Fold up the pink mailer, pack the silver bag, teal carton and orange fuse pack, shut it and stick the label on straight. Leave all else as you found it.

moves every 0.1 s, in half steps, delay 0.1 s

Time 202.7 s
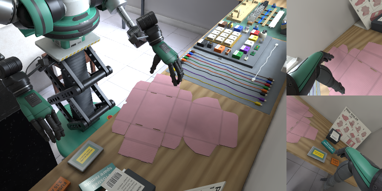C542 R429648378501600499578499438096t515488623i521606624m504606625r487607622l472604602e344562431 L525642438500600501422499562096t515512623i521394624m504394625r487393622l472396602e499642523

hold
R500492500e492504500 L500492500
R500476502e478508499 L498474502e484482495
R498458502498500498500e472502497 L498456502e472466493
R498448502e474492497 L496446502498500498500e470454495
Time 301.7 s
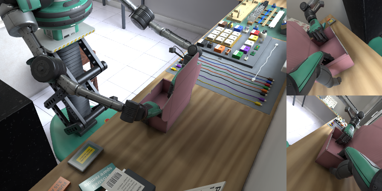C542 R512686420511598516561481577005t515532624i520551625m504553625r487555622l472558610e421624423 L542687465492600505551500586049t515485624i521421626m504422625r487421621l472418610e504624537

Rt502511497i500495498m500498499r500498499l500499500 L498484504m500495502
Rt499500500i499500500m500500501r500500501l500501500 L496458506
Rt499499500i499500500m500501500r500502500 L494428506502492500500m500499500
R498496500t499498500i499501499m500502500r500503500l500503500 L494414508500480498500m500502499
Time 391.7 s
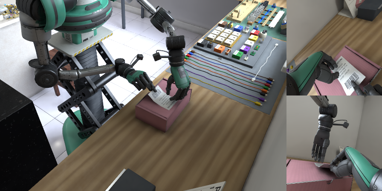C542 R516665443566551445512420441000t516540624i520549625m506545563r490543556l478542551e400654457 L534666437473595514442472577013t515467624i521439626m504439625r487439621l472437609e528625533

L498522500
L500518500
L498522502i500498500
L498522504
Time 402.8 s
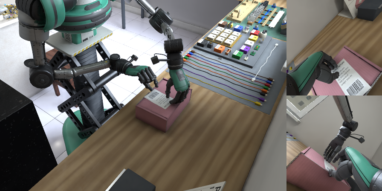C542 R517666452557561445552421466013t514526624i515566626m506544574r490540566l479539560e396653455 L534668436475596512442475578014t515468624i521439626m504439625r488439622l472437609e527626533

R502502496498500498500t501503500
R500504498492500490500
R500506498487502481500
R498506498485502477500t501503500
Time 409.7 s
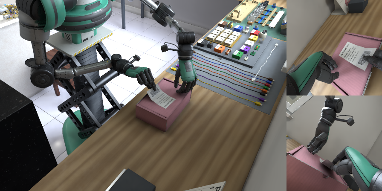C542 R516665446554561443547421460000t515542624i517552625m506545563r490543556l478542551e397654456 L544668453478596517461476589012t515468624i521440625m504441624r488440621l472437609e531625550

R504478492
R506478494 Lr499497501
R504476496 Li500498501m500495503
R502474498 Li500497501
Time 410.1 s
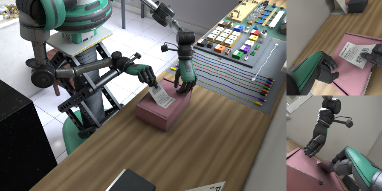C542 R517661445554562443547421460000t518541624i520552626m506545563r490543556l478542551e398654456 L544669453478596517461476589011t515468624i521441625m504441624r488440621l472437609e531625550

R502474498 Lm500494503
R504474496t501513495i499484493 Li501496501m500493503r500496502
R508472494498498498500 Li501496501m500493503
R510468492494496494500 Lm500493503
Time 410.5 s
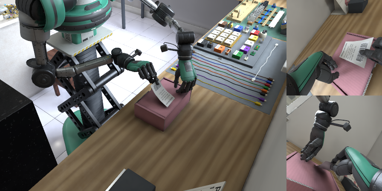C542 R518655444554561443547421460000t517542624i521551626m506545563r490543556l478542551e398654456 L543668453478596517461476589011t515468624i521441625m504441624r487439621l472437609e531625550

R508472490490494488500t504513495i496485493 L500510502i500496501m500492503
R508480490489490484500t502506498i494495498
R508488490487488483500t503501500i495499499 Li500496501m499492504
R510492492487490483500m500500501r500500501
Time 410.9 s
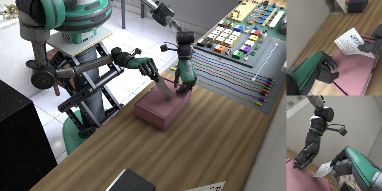C542 R520649443561553442542415467000t509546622i518547624m506545563r490543556l478542551e398653452 L543668454479596517461476589012t515467624i521439625m505441625r488439621l472437609e531625550

R508494492489492486500t507499502i499502501m500499503r500499503l501499502 Lm499491503
R506496494492492488500m500499506r500498505l501498505 Lm499491503
Rt508500501i499504501m500499507r500498506l501498505
Rt508499501i499504501m500500506r500499506l500498505
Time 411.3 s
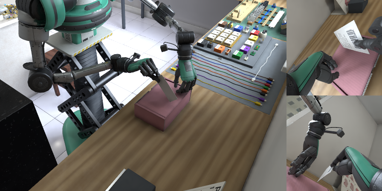C542 R521647441571541442534409477000t507544623i517546624m506544566r490542559l479541553e398652446 L543668453479596517461476589013t515467624i521439626m504440625r488438622l472437609e531625550

Rm500500505 Lm500491503r499497501
Rr500500503l500500503 Lm500490504
R502500498m500500502
R502498498504504496500 Li500498500
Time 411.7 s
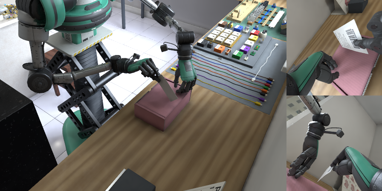C542 R522647441571541443534409477000t507543623i517546624m506543573r490540564l478539558e398652445 L543668454479596517461476589013t515467624i521439626m504440625r487438622l472437609e531625550

R502494500508508490500m500500501r500500501
R502492502515512485500
R502490502519514479500 Lr500498501
R504490500519516477500
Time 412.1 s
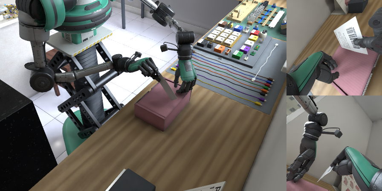C542 R522646441571539441526408470000t507543623i517546624m506543574r490540566l478540559e400653448 L543668454479596517461476589013t515467624i521438625m504440625r487438622l472437609e531625550

R504492500519516479500 Lm499489504
R504494500521516479500 Li499500500
R502496500521516477500
R502498500521516477500
